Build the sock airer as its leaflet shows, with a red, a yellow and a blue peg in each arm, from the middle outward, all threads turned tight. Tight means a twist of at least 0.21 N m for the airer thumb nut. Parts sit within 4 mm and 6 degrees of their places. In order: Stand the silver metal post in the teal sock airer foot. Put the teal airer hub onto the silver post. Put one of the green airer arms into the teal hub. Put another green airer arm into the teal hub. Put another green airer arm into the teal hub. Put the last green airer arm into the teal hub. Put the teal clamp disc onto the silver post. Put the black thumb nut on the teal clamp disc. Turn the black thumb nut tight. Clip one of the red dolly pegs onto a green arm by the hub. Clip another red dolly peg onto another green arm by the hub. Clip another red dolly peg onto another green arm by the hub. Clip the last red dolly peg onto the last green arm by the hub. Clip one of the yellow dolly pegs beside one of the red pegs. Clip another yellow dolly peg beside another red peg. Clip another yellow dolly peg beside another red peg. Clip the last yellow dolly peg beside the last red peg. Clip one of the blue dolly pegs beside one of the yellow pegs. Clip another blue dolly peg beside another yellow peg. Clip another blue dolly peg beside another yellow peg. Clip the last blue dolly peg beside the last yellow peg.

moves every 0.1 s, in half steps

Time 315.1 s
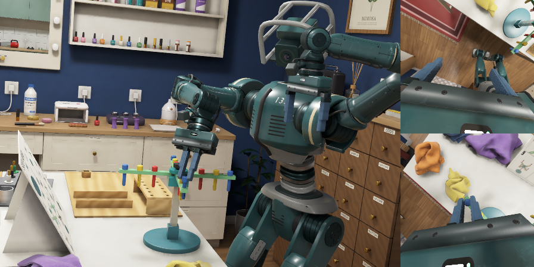C510 R497593584482586453407501537015e491544683 L569550583500600500446500584110e643506595

R500512500
R500510500
R500510500
R500508500
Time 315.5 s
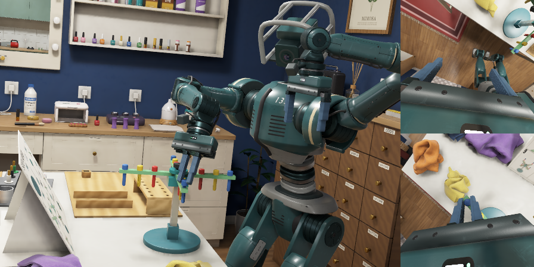C510 R497595584482587453407501537015e491545683 L569550583500600500446500584110e643506595

R500506500
R500502500
hold
hold
R500500500501500502513
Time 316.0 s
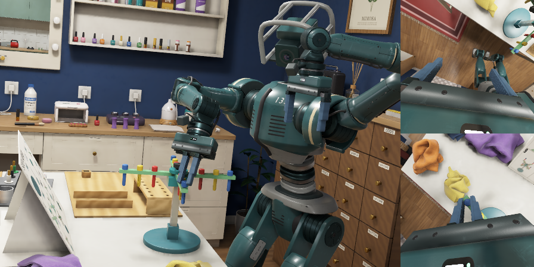C510 R497595584482587453407500537015e491545683 L569550583500600500446500584110e643506595

hold
R500500500500500500500
hold
hold
hold
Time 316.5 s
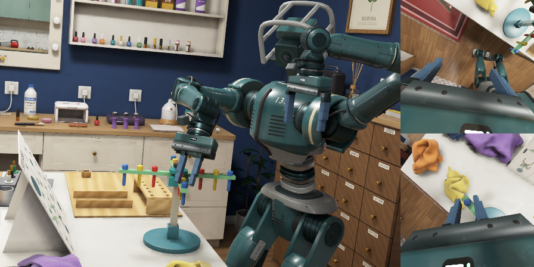C510 R497595584482587453407500537028e491545683 L569550583500600500446500584110e643506595

R500482500
R501464502500500500540
R498452508500500500540
R494448519502502499540
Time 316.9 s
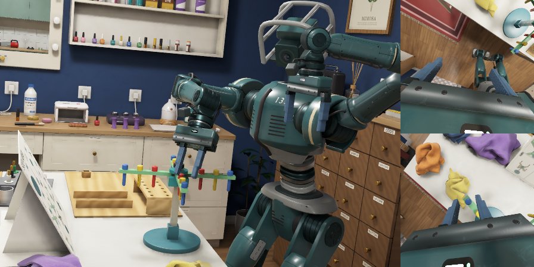C510 R497589584482587453407500537042e491542684 L569550583500600500446500584110e643506595

R485448544507504496538
R479458572510504493500
R468470598513506491500
R465482614515508490500
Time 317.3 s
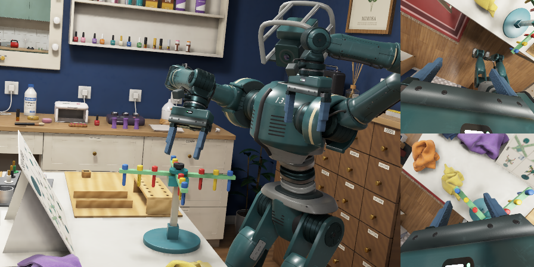C510 R492579599484590460408502540078e483535694 L569551583500600500446500584110e643506595

R464492621517508489500
R462496624517508489500
R462498624517510489500
R463498626519510490500
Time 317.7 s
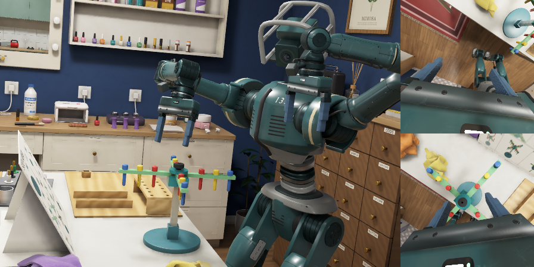C510 R484578626489595471412504546080e473534715 L569550583500600500446500584110e643506595

R464496623519508490500e479494588
R464496623519508490500e484496594
R464498623518510491500e490502592
R462498624519510492500e495504593
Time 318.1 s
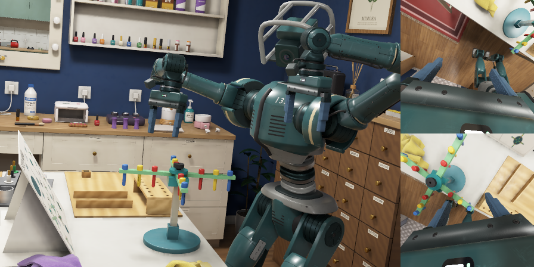C510 R476577653494599484415503553080e469534735 L569551583500600500446500584110e643506595

R463500619519508492500
R468506610519508492500
R473514594515508494500
R478520570511506494500
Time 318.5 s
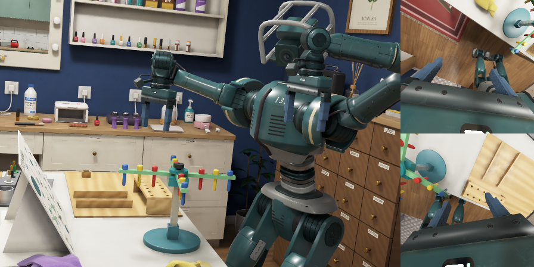C510 R469578676498600496419501558080e470536752 L569550583500600500446500584110e643506595

R486524541507504496500
R495522516
R498514505
R501504502502500499500
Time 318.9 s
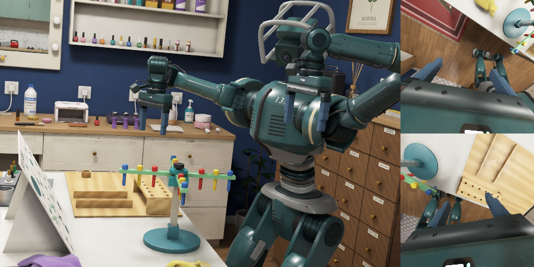C510 R467582682500600499420500559080e470539757 L569551583500600500446500584110e643506595

R500500500
hold
hold
hold
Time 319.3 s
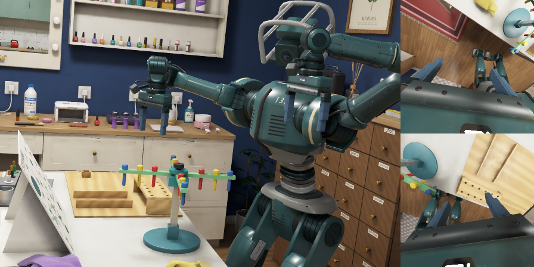C510 R467582682500600500420500559080e470539756 L569550583500600500446500584110e643506595

hold
hold
hold
hold
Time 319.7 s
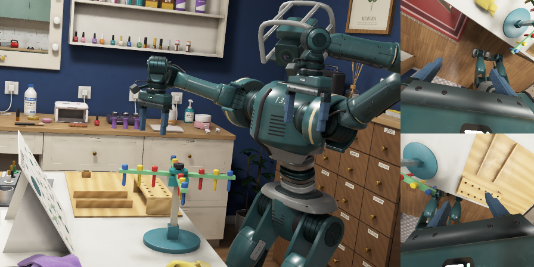C510 R467582682500600500420500559080e470539756 L569550583500600500446500584110e643506595

hold
hold
hold
hold
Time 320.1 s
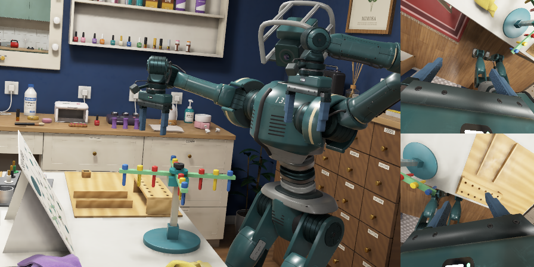C510 R467582682500600500420500559080e470539756 L569550583500600500446500584110e643506595

done
